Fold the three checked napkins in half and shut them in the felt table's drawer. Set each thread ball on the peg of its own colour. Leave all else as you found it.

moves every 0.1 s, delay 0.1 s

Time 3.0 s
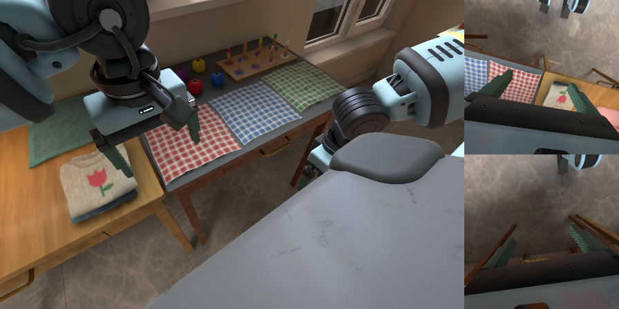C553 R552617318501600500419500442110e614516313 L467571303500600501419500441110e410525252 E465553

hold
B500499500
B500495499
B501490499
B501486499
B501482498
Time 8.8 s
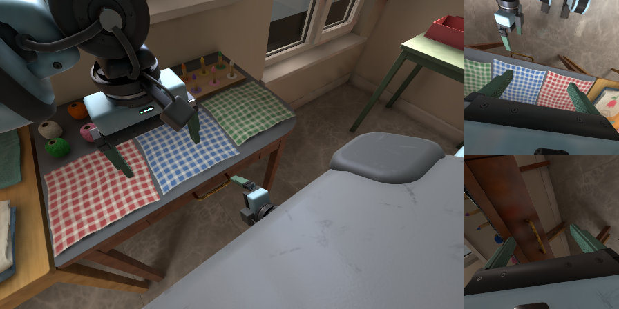C554 R505645315451557566526582448110e609610282 L473575302500600501419500441110e416529251 E465553

R486492494509497499500e489511489
R489493495507498499500e491508491
R492495496505499500500
R496497498
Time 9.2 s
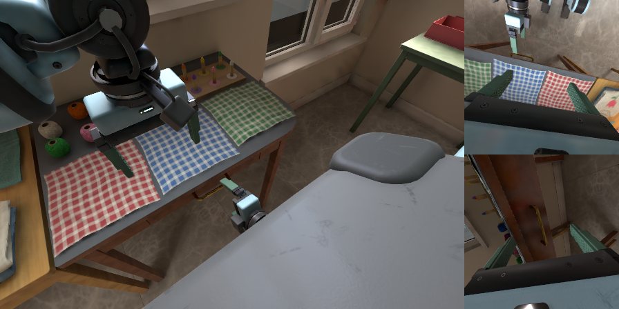C554 R500642313450550571529587459110e605614278 L473575302500600501419500441110e416529251 E465553

hold
R500500500500500500500
R500500500
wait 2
R500500501 L498501500500499500500
R499501501500500500491 L495501499500497500497
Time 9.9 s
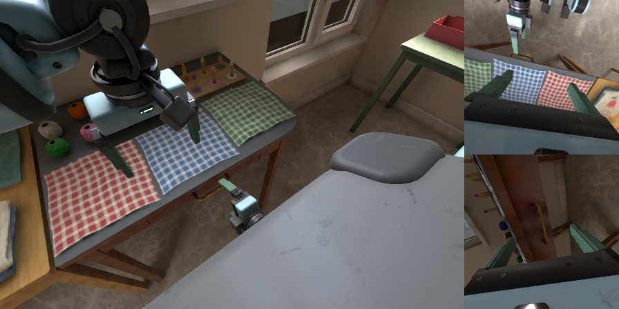C554 R499642312450550571528587459110e604614277 L473576302500600501419500441110e415529251 E465553

R498502502 L490503499500494500500
R498502503500500500480 L485504499500491500496
R497502504 L479505498500488500500
R497503505500500500488 L475506497500485500496
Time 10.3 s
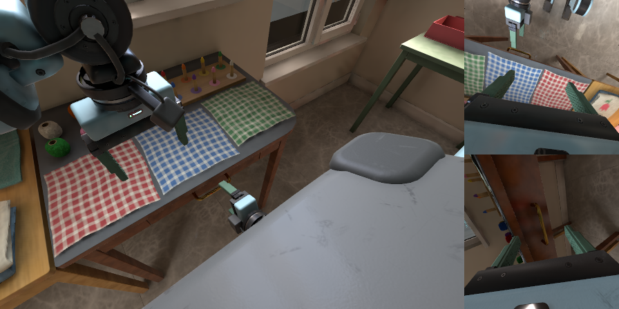C554 R498643314450550571529587459089e603615278 L466577301500600501428500431103e411530248 E465553

R496504505 L474507497500484500500
R496504505500499500488 L474507498500484500496
R497503505 L474507498500484500500
R497503505500500499489 L473507497500484500496
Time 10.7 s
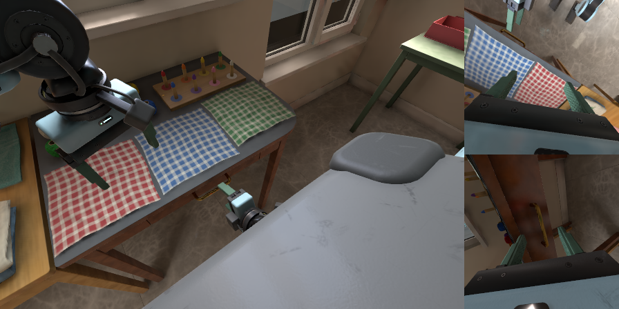C554 R497645316449550570529587460065e602615279 L455580300500600501447501415095e404532242 E465553

R496504505 L473507497500484500500
R496504505500500500488 L473507497499484500496
R497503505 L474507498499484500500
R496503505500500500494 L474507498500484500496
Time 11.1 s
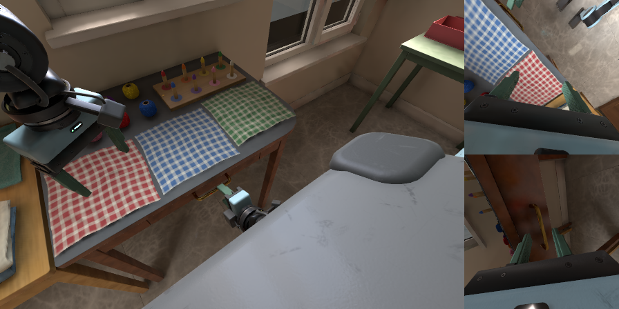C554 R495646318449550570529587460042e600616280 L443583298500600500470500405087e398534237 E465553

R496504505 L474507497500484500500
R496504505 L473507497500484500496
R497503505 L473507497500484500500
R497503505 L474507498500484500496
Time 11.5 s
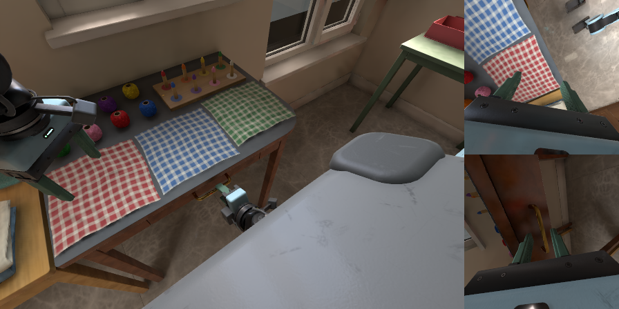C554 R493648320450550570529587460036e599616281 L431587297500600500494500400079e393536230 E465553

R497504505 L474507498500484500500
R496504505500500500497 L474507498500484500496
R496503505 L474507497500484500500e493499489
R497503505 L474507497500484500496e493499488
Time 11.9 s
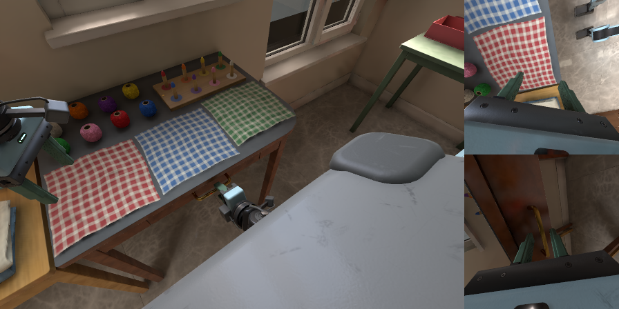C554 R492649323450550571529587460033e597617282 L419590296500600500519500402071e389537225 E465553

R497504504 L473506497500484500500
R496504504 L473507498500484500496
R496503505 L474508498500484500500
R497503505 L475507498500485500500
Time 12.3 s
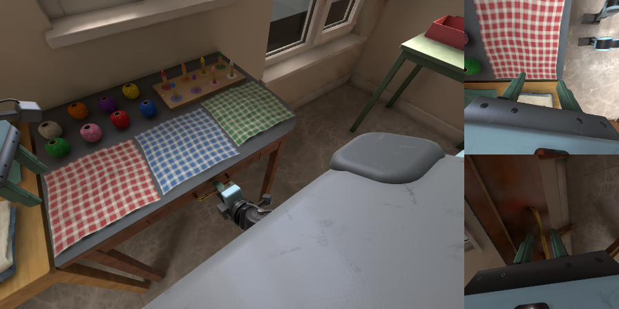C554 R490651325450550570529587460033e595617282 L407593294501600500543500410063e386539220 E465553

R497503504 L478505498500487501500
R498502503 L483504498500490501497
R499501502 L488503499500493500500
R499501502 L493502499500496500500
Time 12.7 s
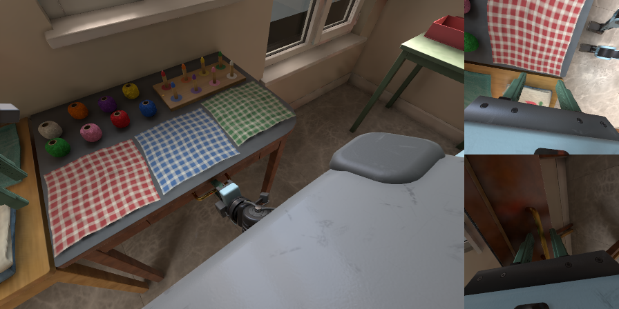C554 R489652326450550571529587460033e594618283 L399595294500600500557500418060e385540218 E465553

R500501501 L498501500500498500500
hold
hold
L500500500
R500500500500500500467
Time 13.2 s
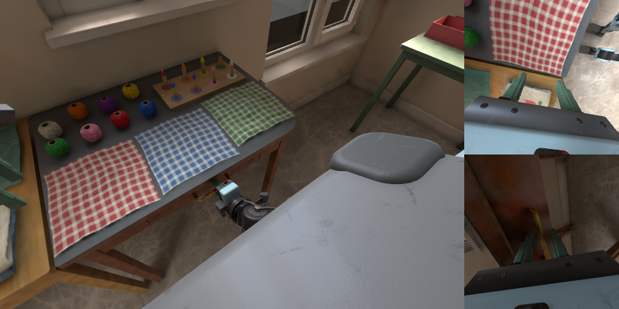C554 R489652326450550571529587460033e594618283 L399595293500600500558500419060e385540218 E465553

hold
hold
hold
hold
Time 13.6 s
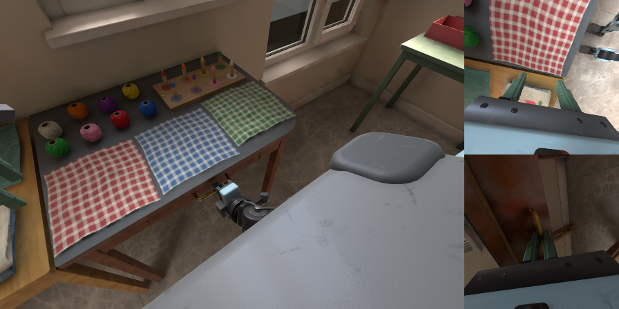C554 R489652326450550570530587460010e594618283 L399595293500600500558500419060e385540218 E465553

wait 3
R500499500
R501499499
R502499496
R504499493
R507499489499500500500
R510499486498500500500
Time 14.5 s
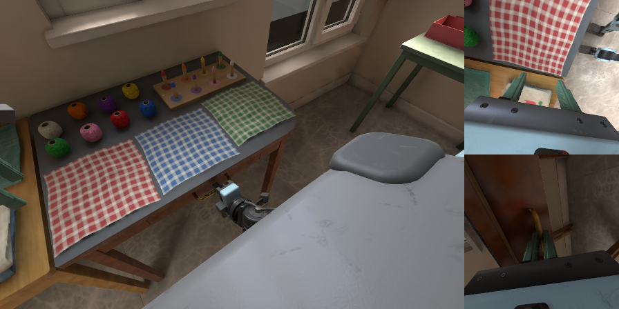C554 R490652325450550570530587460010e595617282 L399595293500600500558500419060e385540218 E465553

R511499484
R511499484498500500500
R511499484
R510499484498501499500
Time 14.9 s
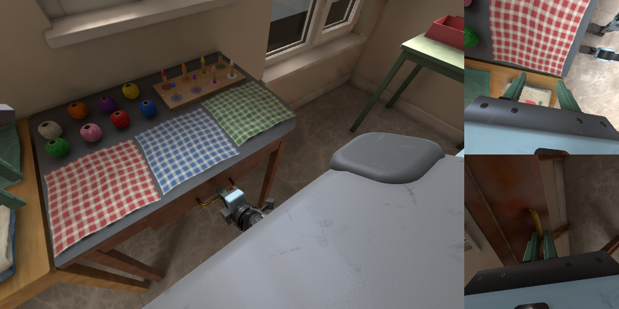C554 R494652320450552570531586459010e599617279 L399595293500600500558500419060e385540218 E465553

R510499484
R510499484498500500500
R511499484498500500500
R511500484498500500500
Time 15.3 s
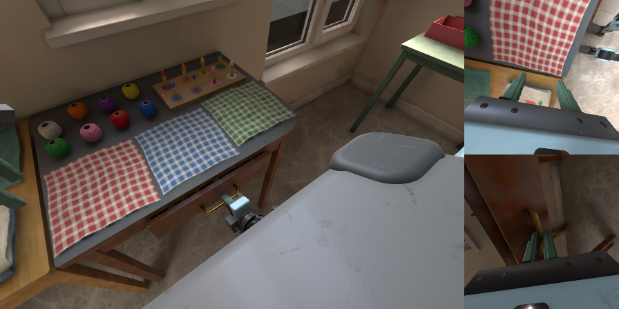C554 R498652314451553569532585457010e602616276 L399595293500600500558500419060e385540218 E465553

R510500484497500500500
R511500484
R511500484498500500500
R511500484497500500500
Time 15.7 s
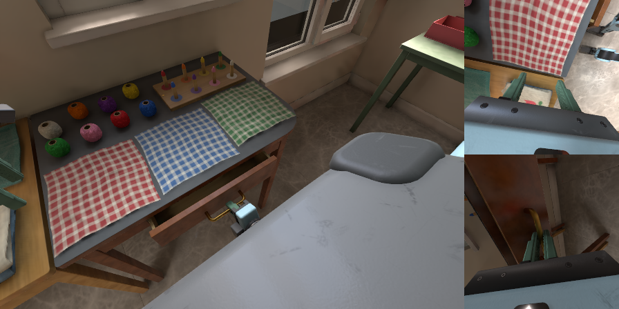C554 R502652309451555568532584456010e606614273 L399595293500600500558500419060e385540218 E465553

R511500484
R511500484498500500500
R511500484497501499500
R511500484
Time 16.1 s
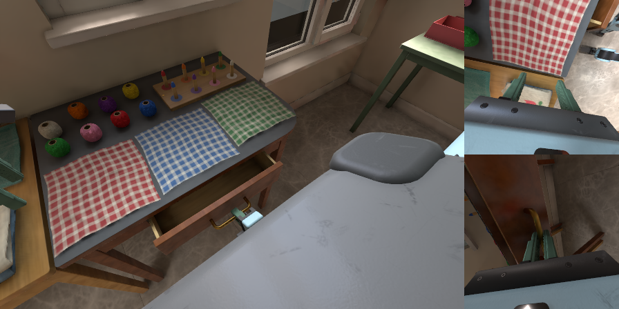C554 R506652303452556567533583455010e609613270 L399595293500600500558500419060e385540218 E465553

R511500484
R511500484498500500500
R511500484497500500500
R511500484497500500500
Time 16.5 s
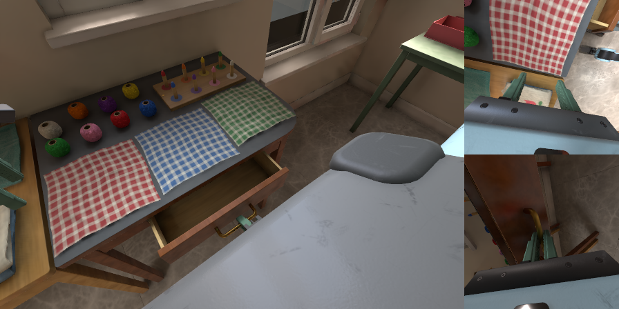C554 R510652298453558567534582453010e613611267 L399595293500600500558500419060e385540218 E465553

R510500485497501500500
R509500487
R507500489498500500500
R505500492
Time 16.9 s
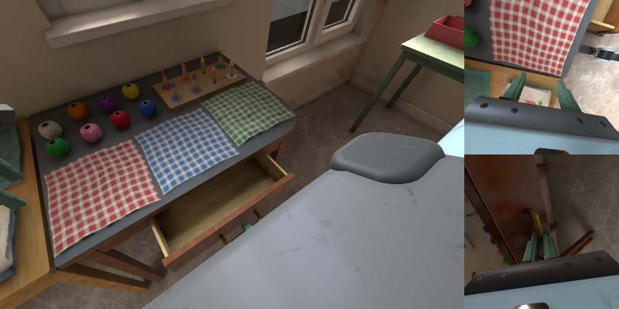C554 R513652293453559566535581452010e615610265 L399595293500600500558500419060e385540218 E465553

R504500494
hold
hold
hold
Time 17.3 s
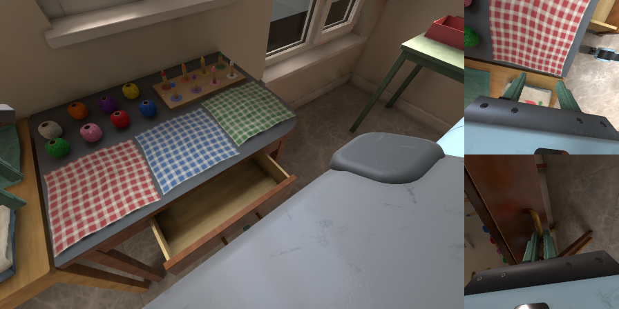C554 R514652292453559566535580452010e615609264 L399595293500600500558500419060e385540218 E465553

hold
R502501496
Re501494499 L500501500e501496500
Re500489498 Le502493500
R502502496498501500500e499486498 L501501500e502491500
Re499486498 Le503491500
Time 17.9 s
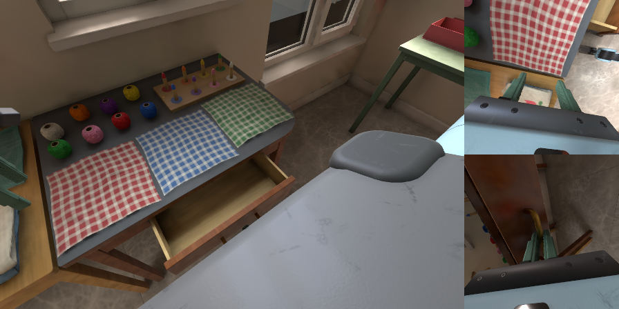C553 R509651294454559566535580452010e610604265 L394594296500600500558500418060e381535220 E465553

Re499485497 Le503490500
Re498484496 Le504489500
Re498482496 Le505487501
Re497482496 Le506487501
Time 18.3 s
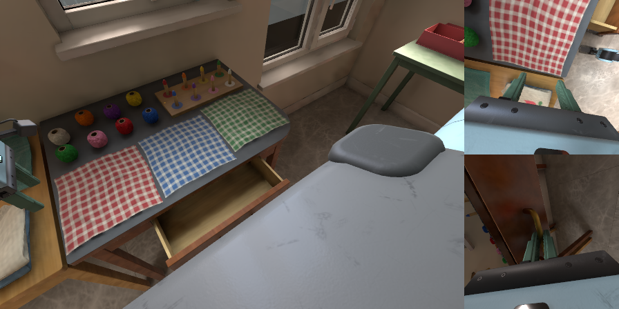C553 R511657295452560565536580453010e612604268 L396601294500600500560500420060e387537218 E465553

Re497483496 Le506488501
Re497484496 Le507489501
Re497485497 L500500500e507489501
R502501496e498487497 Le507490501
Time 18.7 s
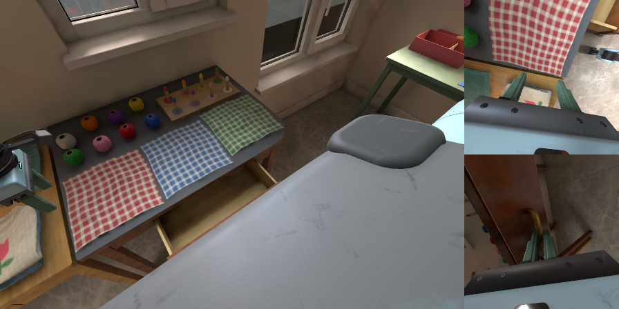C553 R510667296454559566535580452010e608607266 L396611298500600500558500418060e387542223 E465553

R502501497e499490497 L500500500e506492501
R502500497e500492497 L500499499e504494500
Re500495498 L500498500e502496500
hold
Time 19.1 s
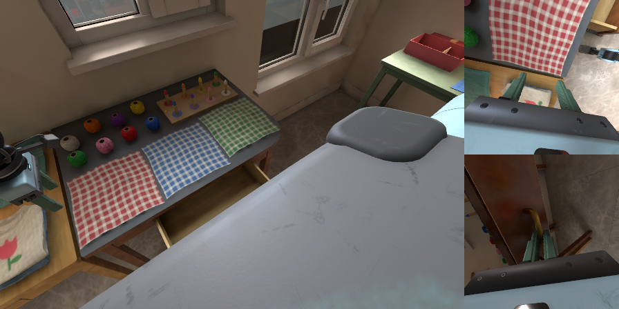C554 R506673301454560566535580452010e603610270 L391616302500600500558500418060e385545228 E465553

hold
hold
hold
hold
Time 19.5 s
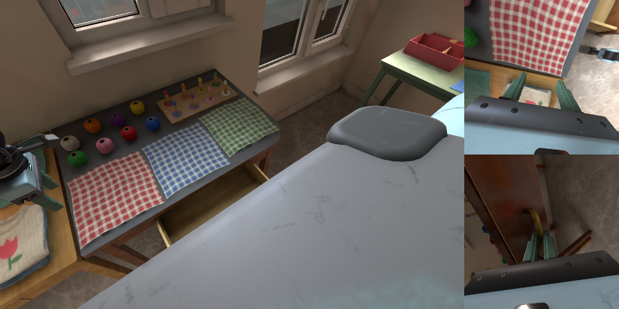C554 R506674301454560566535580452010e603610270 L391617303500600500558500418060e385545228 E465553

hold
R502500496
R503500495498500500500
R505500493497500500500
R506500491496500500500
R506500490496501499500
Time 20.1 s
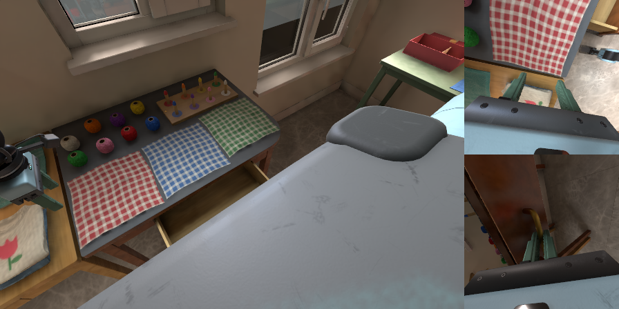C554 R507674300454561564536579450010e603610270 L391617303500600500558500418060e385545228 E465553

R506500491
R506500491497501500500
R506501491496500499500
R506501491496500499500
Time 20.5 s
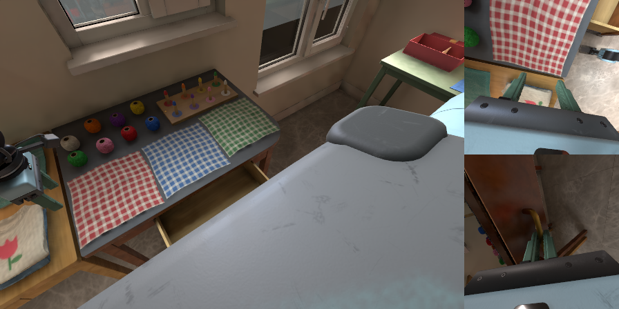C554 R509674298456564563538577448010e604609270 L391617303500600500558500418060e385545228 E465553

R506501491496500499500
R506501490
R506501490497501499500
R506501490496501499500
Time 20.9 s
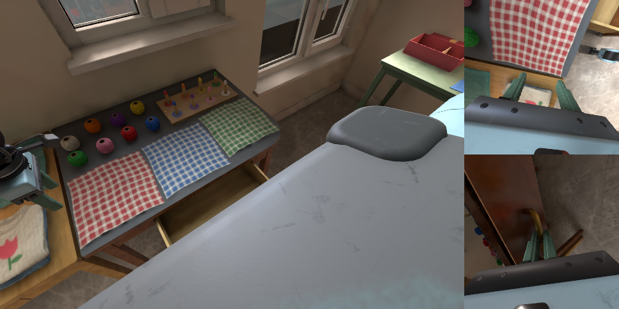C554 R510674296457566561539575446010e605608270 L391617303500600500558500418060e385545228 E465553

R506501491496500499500
R506501491496500499500
R506501490496501499500
R506501490496501499500
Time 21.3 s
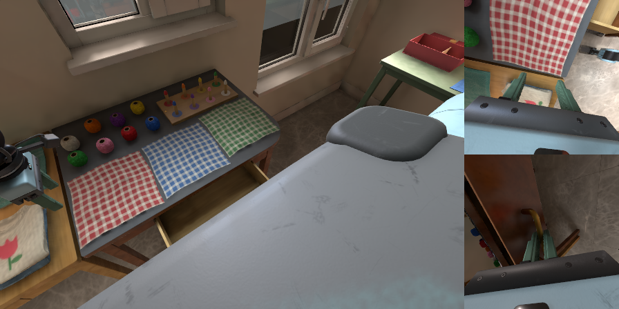C554 R512674293458569559541572444010e606608269 L391617303500600500558500418060e385545228 E465553

R506501490496501499500
R506501491496500499500
R506501491
R506501490496501499500
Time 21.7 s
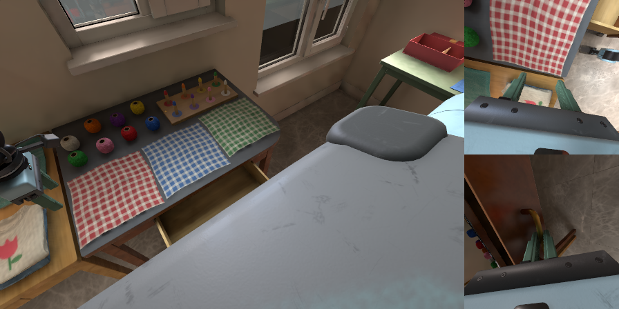C554 R513674291460571557542570442010e607607269 L391617303500600500558500418060e385545228 E465553

R506501490496501499500
R506501490496501499500
R506501490496500499500
R506501490496500499500
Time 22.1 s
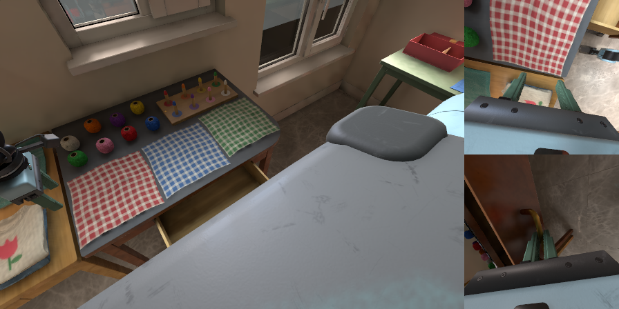C554 R515674289461574555544567440010e608607269 L391617303500600500558500418060e385545228 E465553

R506501490496501499500
R506501490496501499500
R506501490496501499500
R506501490496501499500
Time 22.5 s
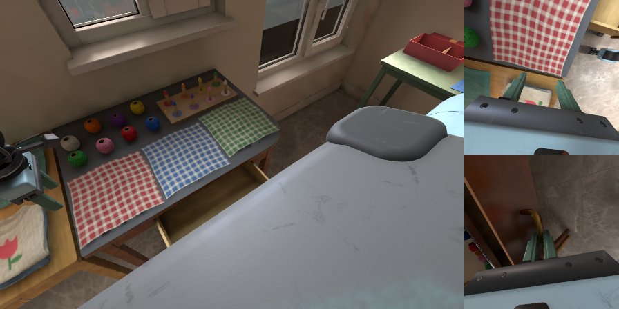C554 R516674287463576553545564438010e609606269 L391617303500600500558500418060e385545228 E465553

R506501490496501499500
R506501490496500499500
R506501490496500499500
R506501490496501499500
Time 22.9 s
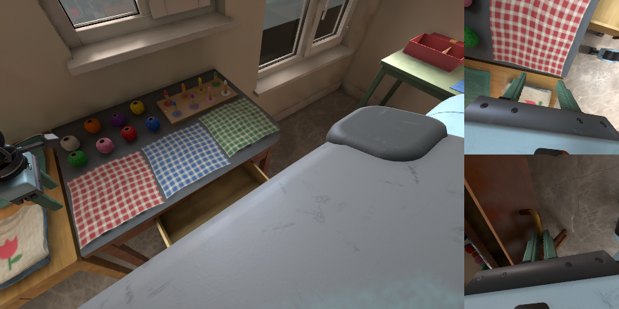C554 R518674285464579550546562436010e610605268 L391617303500600500558500418060e385545228 E465553

R506501490496501499500
R506501490496501499500
R506501490496501499500
R506501490496501499500
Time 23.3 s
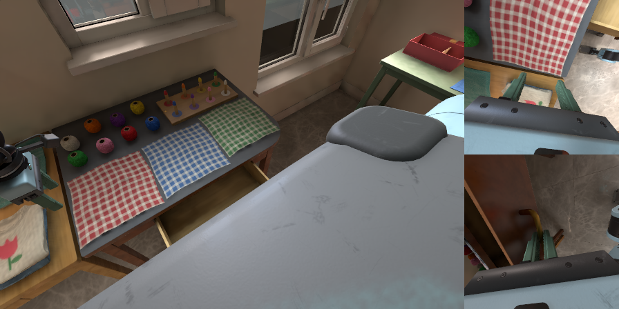C554 R519674283466581548547559435010e611605268 L391617303500600500558500418060e385545228 E465553

R506501490496501499500
R505501491
R504501493
hold
